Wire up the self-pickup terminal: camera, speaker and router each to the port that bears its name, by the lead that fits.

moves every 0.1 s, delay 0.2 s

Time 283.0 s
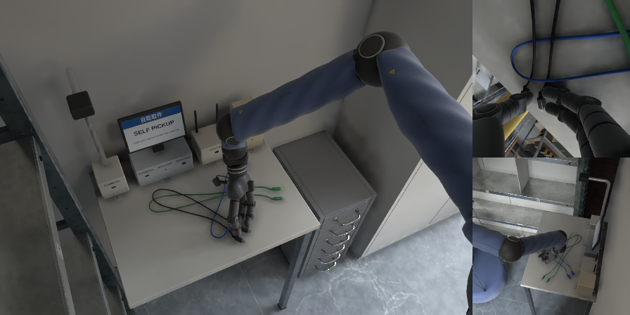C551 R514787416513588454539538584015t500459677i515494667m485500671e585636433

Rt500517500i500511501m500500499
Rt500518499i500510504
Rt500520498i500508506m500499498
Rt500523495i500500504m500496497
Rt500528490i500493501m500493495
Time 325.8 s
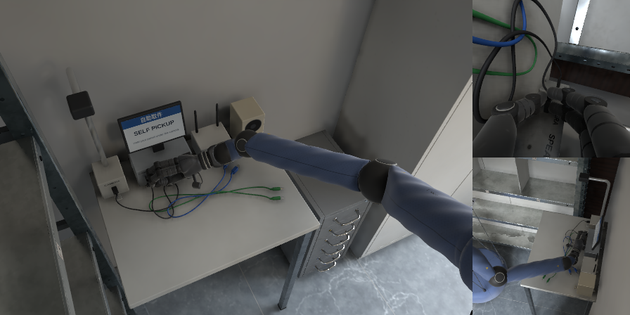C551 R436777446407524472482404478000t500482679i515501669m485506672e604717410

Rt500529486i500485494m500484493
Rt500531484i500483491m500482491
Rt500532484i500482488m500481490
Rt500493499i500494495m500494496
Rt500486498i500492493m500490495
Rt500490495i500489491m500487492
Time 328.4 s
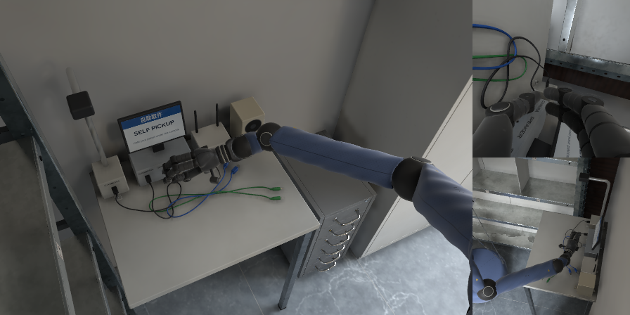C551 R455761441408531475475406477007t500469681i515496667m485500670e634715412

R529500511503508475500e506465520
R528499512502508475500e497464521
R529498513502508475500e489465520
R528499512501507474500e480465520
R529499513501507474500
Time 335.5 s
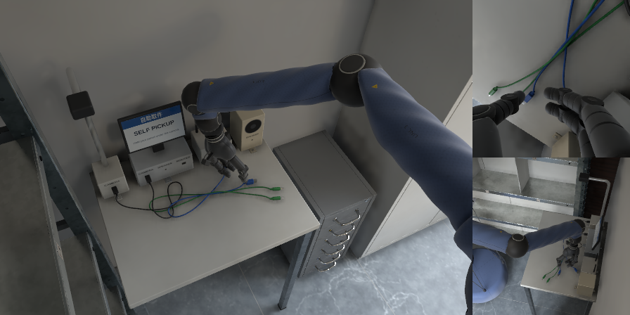C551 R503779460530595497428525565036t500440677i515496667m485500670e568648426

R504503499497515491500e450512471
R503501500498512493500e455513472
R501500499498509495500e463516475
R501499499499505498500
hold
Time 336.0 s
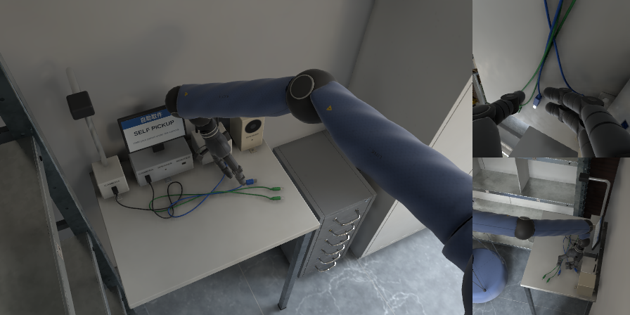C551 R504780460541589482452538579036t500440677i515496667m485500670e546651415

hold
hold
R507502500499505501500e501507499
R514505502498510503500e512502506
R517507504498512505500
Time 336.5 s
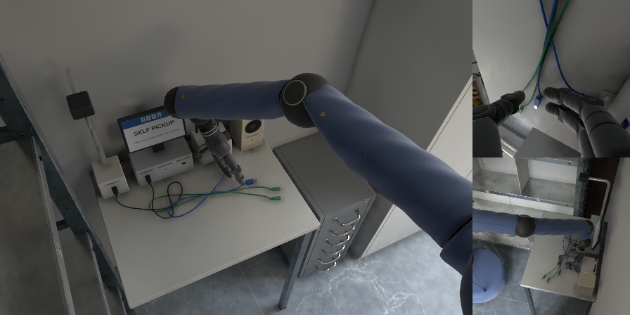C551 R505781461540590479456538581036t500440677i515496667m485500670e546651415

R517506504499512505500
R516509502499511505500
R512508501499509504500
R509508499499507503500
R504508497499504502500
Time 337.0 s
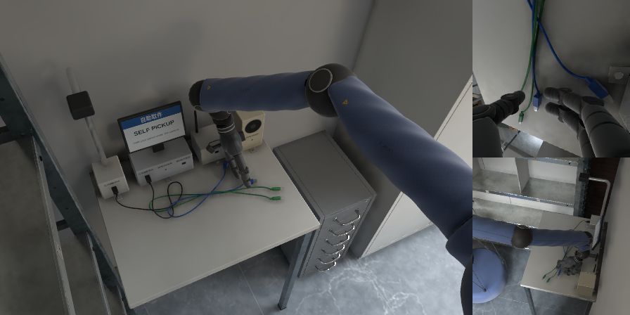C551 R513786463527592470470537588036t500440677i515496667m485500670e562651424

R502504497
hold
Ri500503503m500502502
Ri500504503
Ri500505504m500503503
R502500494501498497500i500506504m500504503
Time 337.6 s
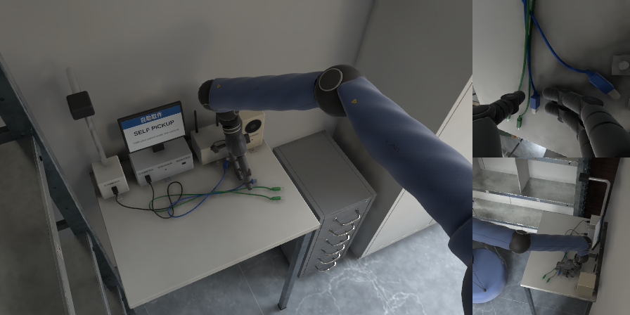C551 R514788463524592469473537589035t500440677i515495667m485499670e566653425

R502500491501495495500i500507504m500505504
R502501489501494494500
R502501489501494494500
R503502490501495495500
R502502492501496496500
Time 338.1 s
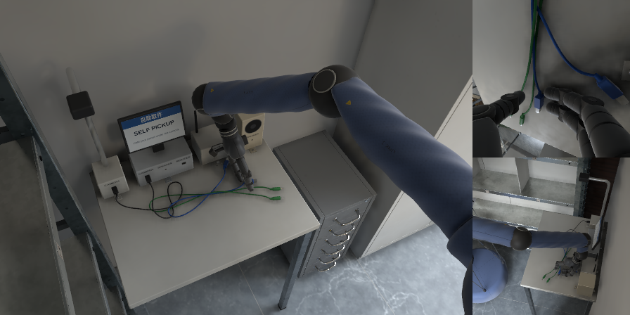C551 R515787460532591473469538587037t500440677i515497668m485502673e560652423

R502502494
R502502495500499498500
hold
Ri500498499m500495495
Ri500497498
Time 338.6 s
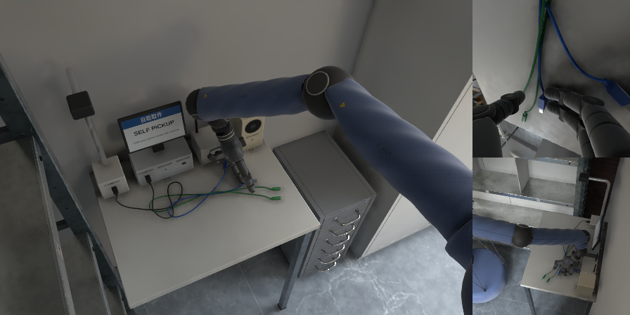C551 R515787459536590475467538587037t500440677i515497668m485503673e558651422

Rm500495494
Ri500499499m500500499
Ri500502501m500502502
Ri500505503
Ri500508505
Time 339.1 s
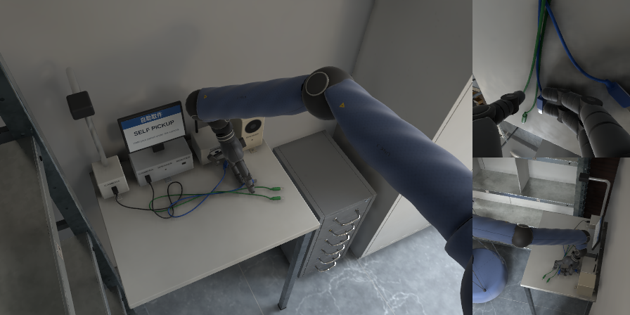C551 R515788459536590475467538586033t500440677i515493665m485498669e558652422

Ri500510506
Ri500512507
Ri500513507
R501501496i500513507
R502501495i500514506
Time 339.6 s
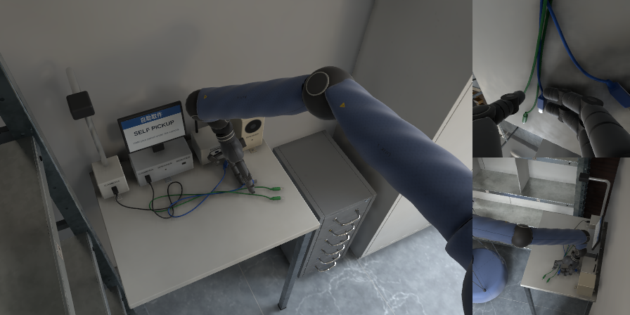C551 R515788459536590475467538586035t500440677i515495667m485500670e558652422

R502502495
Ri500510505
Ri500508505
Ri500505504
Rt500514500i500503504
Rt500525501i500501502
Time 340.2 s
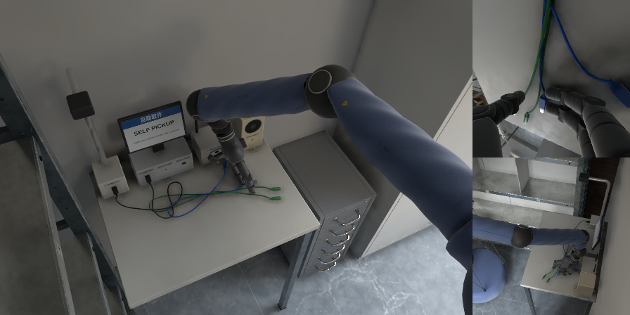C551 R515787458536590475467538586037t500440677i515498668m485500670e559651422

Rt500520503i500498500
Rt500518502i500498499
Rt500519500
Rt500521498
Rt500522497i500503501
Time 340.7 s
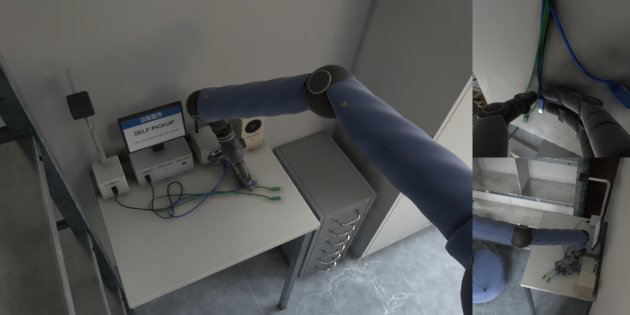C551 R515788458536590475467538587007t500467679i515494666m485500670e559651422

Rt500523496i500503501
Rt500522495m500497499
Rm500494498
Ri500498500m500490496
Ri500496499m500487494
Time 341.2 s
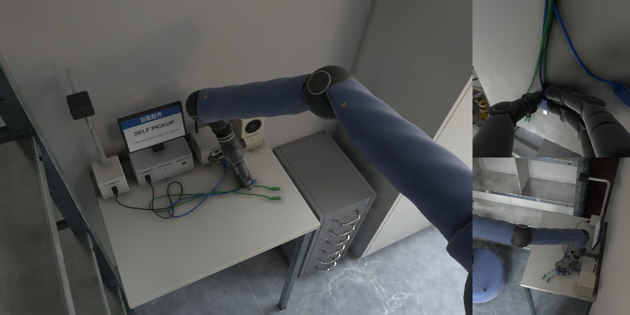C551 R516787457537589474467539586004t500475680i515498668m485503672e559651422

hold
hold
R501500499
R501497499
R501492499
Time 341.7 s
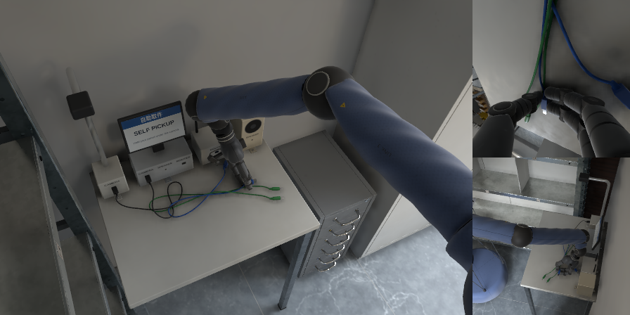C551 R515787457537589474467539586003t500474681i515498668m485502672e558651422

R501486499
R501482498
R500481497m500496497
R500483498i500493496m500494496e495492498
R500488498i500490494m500491494
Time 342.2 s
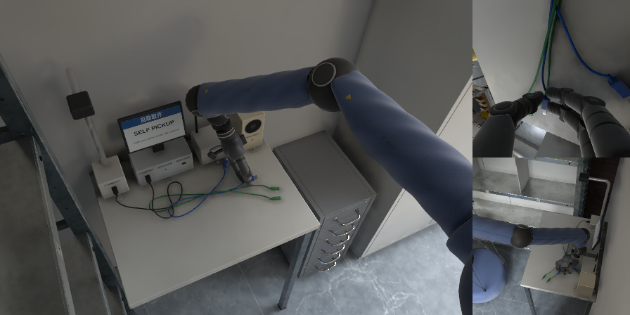C551 R516781458537589475467538586003t500475681i515500669m485503672e562646424

Ri500486491m500486491
R500498498i500483489m500482489
Ri500483489m500482490
hold
hold
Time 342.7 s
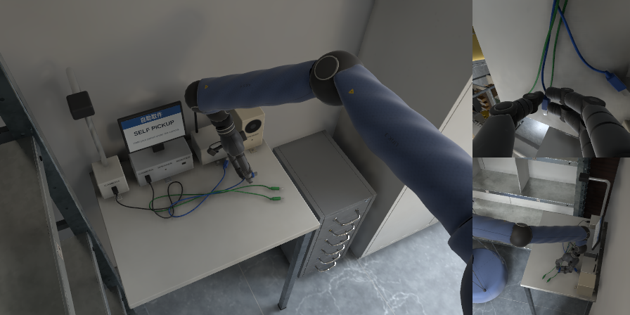C551 R516778458537589475467538586003t500475681i515499668m485503671e561643424

hold
R501498498
hold
hold
hold
R497497496504495502500
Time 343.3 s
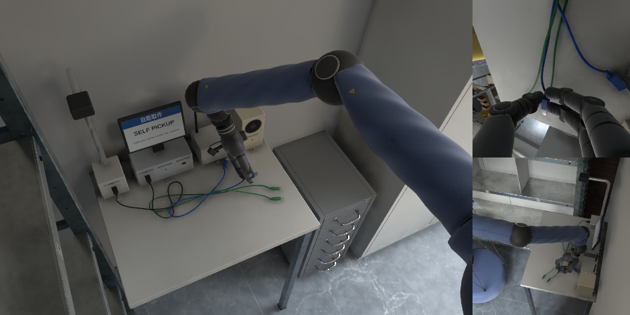C551 R516778458537589475467538586003t500475681i515498668m485502671e562643424

R492496494508489505500
R490495493511486508500
R487495492512484511500
R486495491512482513500
R485495491512481514500e537492512
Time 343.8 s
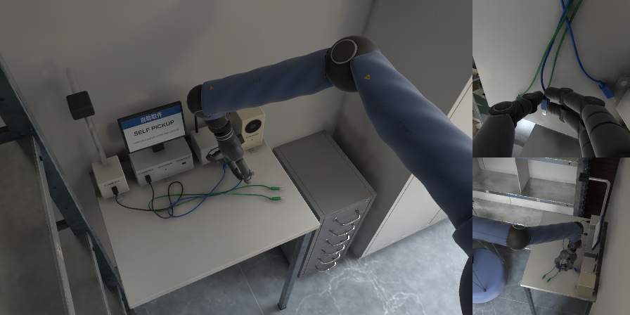C551 R511777456530595495446521582003t500475681i515498668m485502671e572633429

R484495492512481515500e543502513
R486496493511482515500e545510512
R486496493511481516500e545507510
R486497492510481517500e547506509
R485493493508481518500e547505508
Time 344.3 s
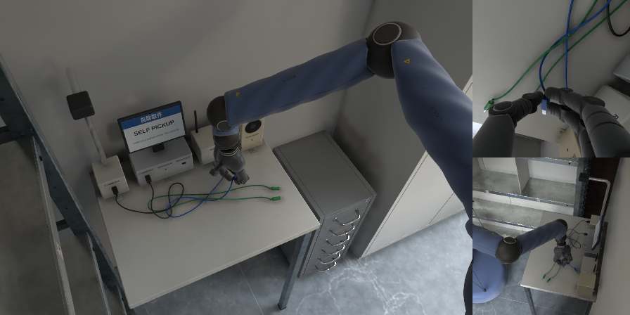C551 R502776453499597523419486558003t500475681i515498668m485502671e594631435

R486496494507481518500e549509506
R487499493506481519500e552516505
R486496495505481520500
R487498494504481520500
R486497495503481521500e557539497
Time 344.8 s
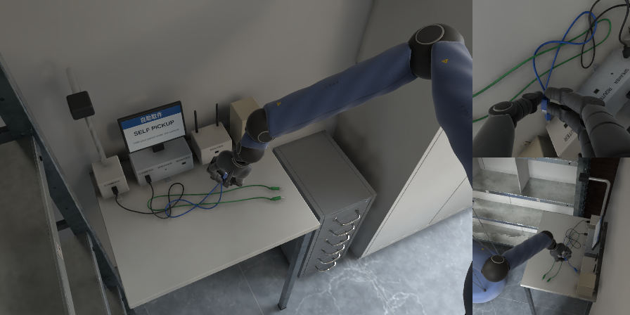C551 R493773450459587527415453524003t500475681i515498668m485502671e619635437

R486498496502481521500e552544494
R487499498501482521500e538538493
R485498497500481522500e523531494
R485500496499481522500
R485499498497482521500
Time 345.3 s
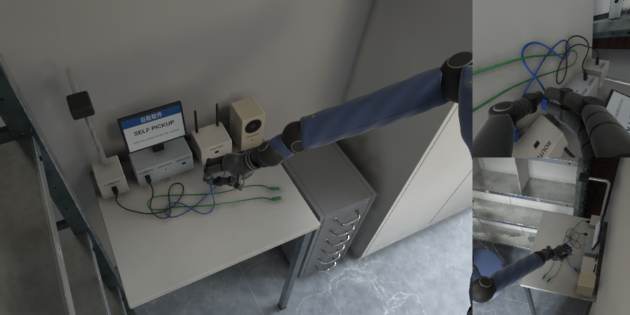C551 R484772447424564509435424496003t500475681i515498668m485502671e639652435

R484500500496482521500
R483503505496483519500
R483505510496486516500
R485507513497491511500
R489507514498495506500e477523495
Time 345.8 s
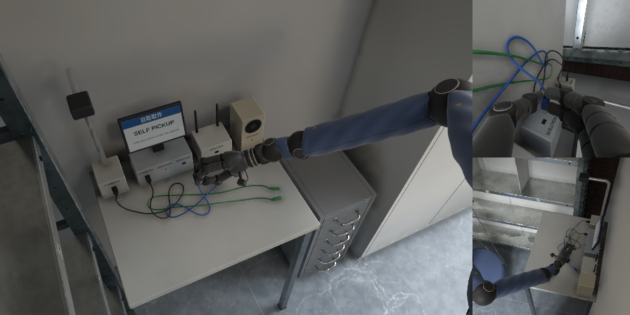C551 R474772448408534479468406488003t500475681i515498668m485502671e635671432

R494503508
hold
hold
R500499499
R499499500
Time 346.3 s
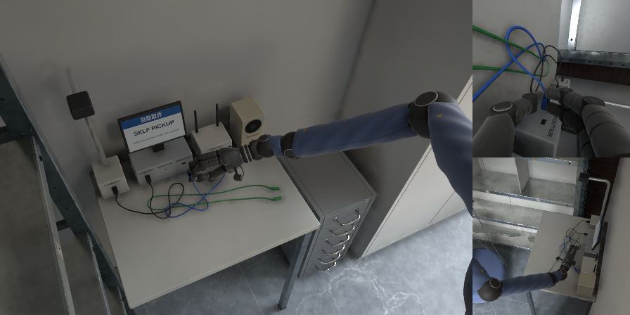C551 R471774452408528475474404488003t500475681i515498668m485502671e629676431

R497500502
R496500505501501500500
R496500506
R496499506
R496500506
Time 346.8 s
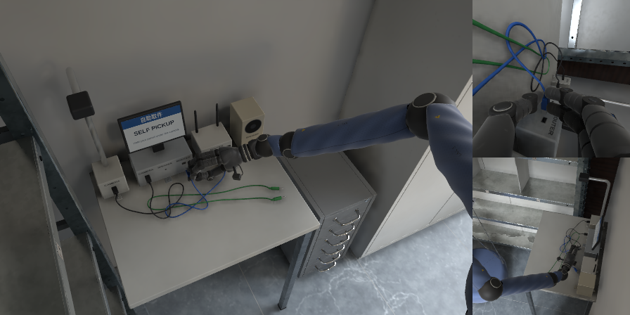C551 R469775455407529476474404488003t500475681i515498668m485502671e628677431

R496500505
R496499504501501499500
R496498504
R497498503500500500500
R498499502
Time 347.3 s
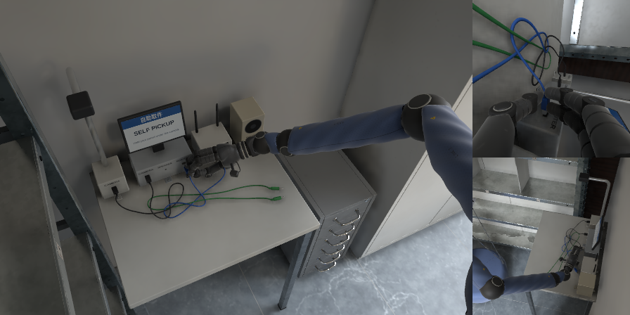C551 R467775458407529476473405487003t500475681i515498668m485502671e625678431

R498499501
R498498501
R498498502
R498499502
hold
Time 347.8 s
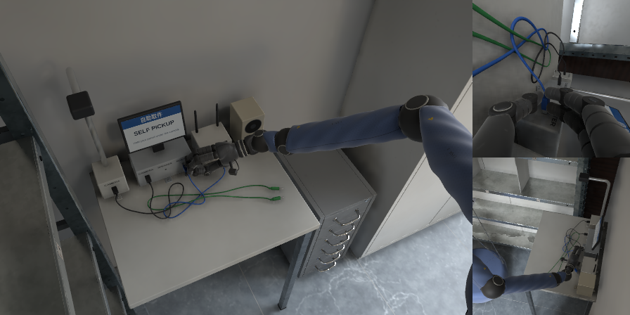C551 R467775460407529476473404487003t500474681i515498668m485502671e623679431

hold
R498499503503500501500
R497499505505500502500
R497499505504500502500
R497499506
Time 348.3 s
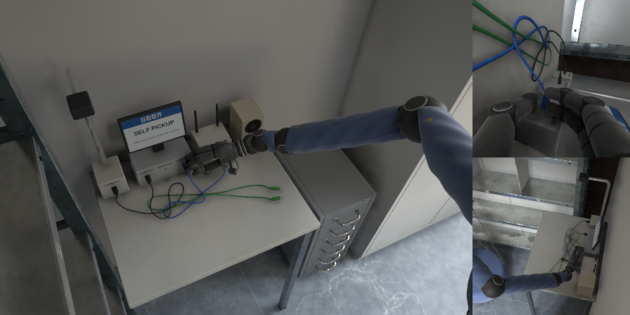C551 R466775460407529476475405484003t500474681i515498668m485502671e623679430

R496499508501501500500i500497499m500497500
R495499510i500496498m500495499
R495499511i500494497m500493498
R496499509i500490495m500490496
Ri500486493m500486494
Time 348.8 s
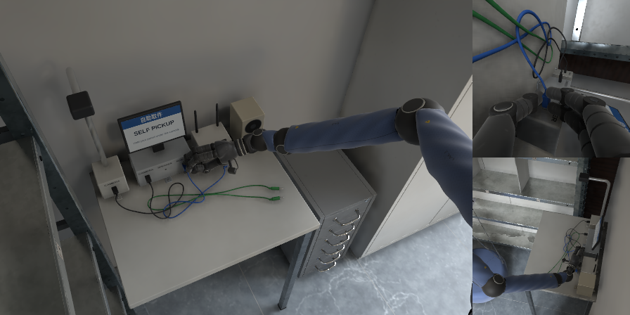C551 R466776462407528476475405483004t500476681i515500669m485504672e621681430

Ri500484491m500483492
R495499509
hold
R496499509
R497499507
R498499504
R499499502
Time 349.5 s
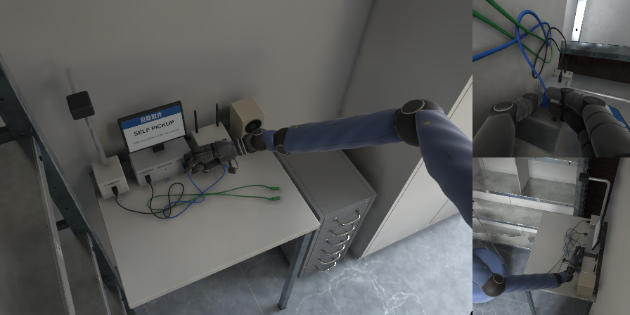C551 R466776462407528476475405483003t500475681i515499669m485503672e621681430

R500499501
R500499500
Re495501500
hold
hold
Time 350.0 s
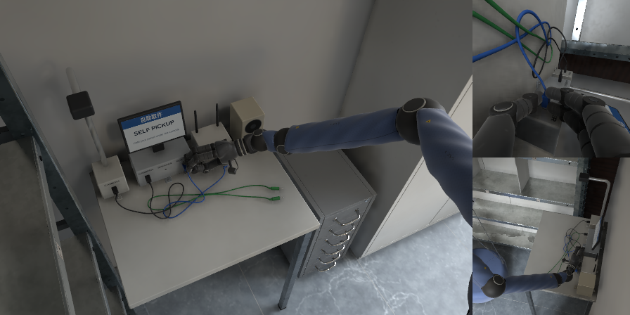C551 R466776462407528477475405483003t500475681i515499669m485503672e622680430

Ri500496498m500512505
Ri500494497m500515504
Ri500491495m500518506
Ri500486492m500520505
Ri500484491m500522506
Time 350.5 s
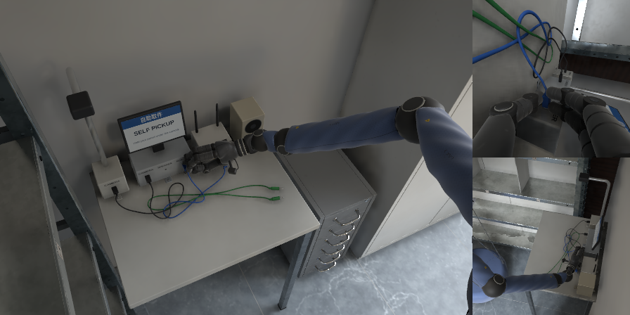C551 R466776462407528477475405483007t500477681i515501669m485513675e622680430

Ri500483491m500522505
Rm500521503
Rm500517500
hold
Ri500493497m500511497
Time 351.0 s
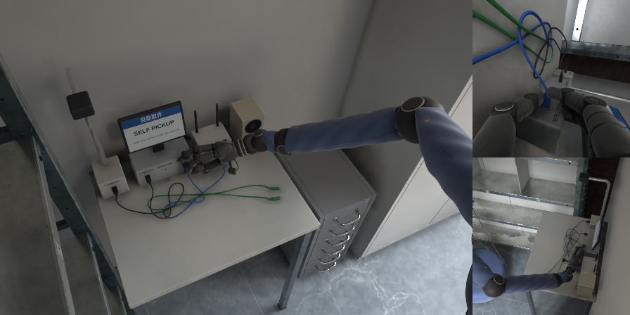C551 R466776462407528477475405483020t500477681i515501669m485537681e622680430

Ri500489495m500511497
Ri500485493
Ri500484491m500512499
Rm500517500
Ri500483490m500515500
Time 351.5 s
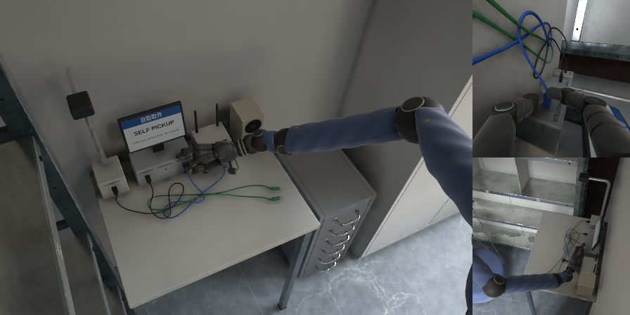C551 R466776462407528477475405484027t500477681i515501669m485553678e622680430

Ri500483489m500513500
Ri500482488m500509500
hold
Ri500482487
hold
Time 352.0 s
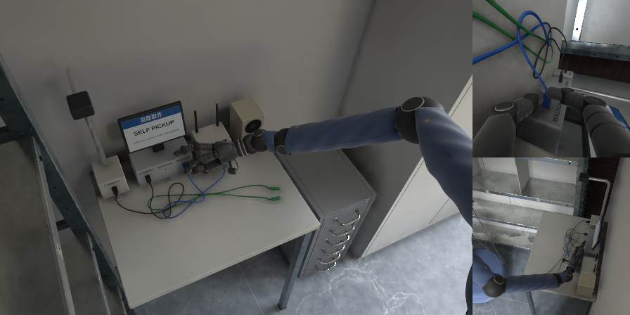C551 R466776462407528477475405484037t500477681i515500669m485573678e622680430

hold
hold
R499496501500500496500
R498494502499500493500
R498494503499500495500
R498495504
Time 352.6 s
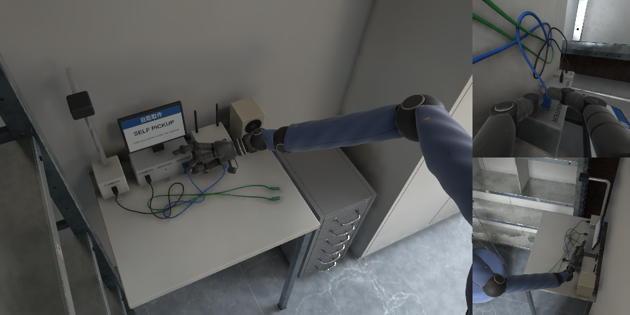C551 R466776462409533476470406485038t500476681i515500668m485574678e621676431

R497496505
R497496507
R496496508
R496496509i500493498
R495497508i500489497
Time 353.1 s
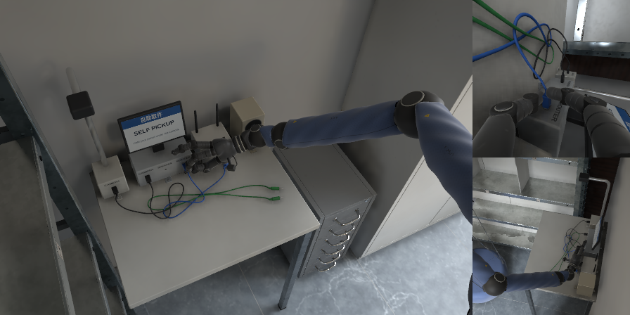C551 R465776463409534475468406486038t500476681i515500668m485574678e620676431

R496496509i500487496
hold
Ri500486495
Ri500485493
hold
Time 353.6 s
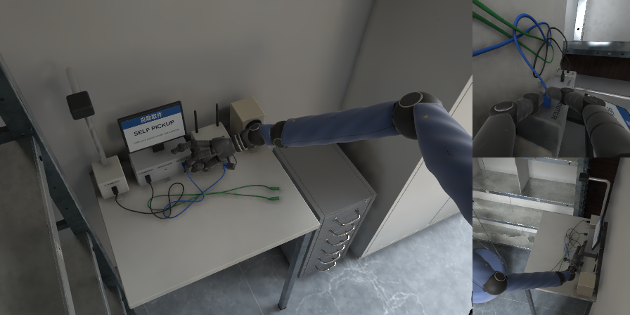C551 R465776463410534474468406487038t500477681i515500669m485574678e619677431

hold
R497497506
R498498503
R499498500
R500499498
R500498498
R500498498
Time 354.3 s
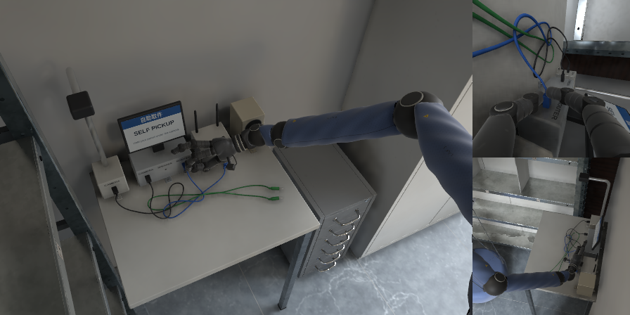C551 R465776463409534476469406486038t500477680i515500670m485574678e620676431

Ri500495497
Ri500492494
Rt500495499i500506506
Rt500485498i500507506
Rt500488496
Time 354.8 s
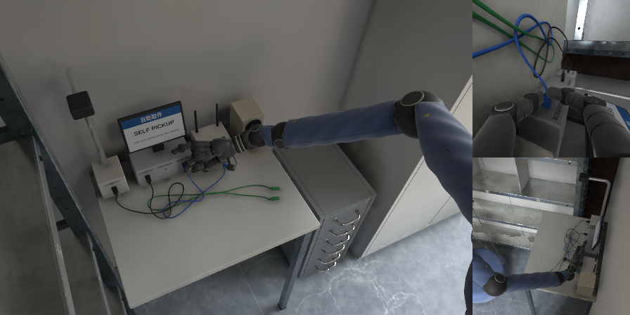C551 R465776463409534476469406486039t500477680i515501669m485574678e620676432

Rt500485497i500510506
Rt500493499i500508505
Rt500500501i500504503
Rt500506500i500499500
Rt500507499
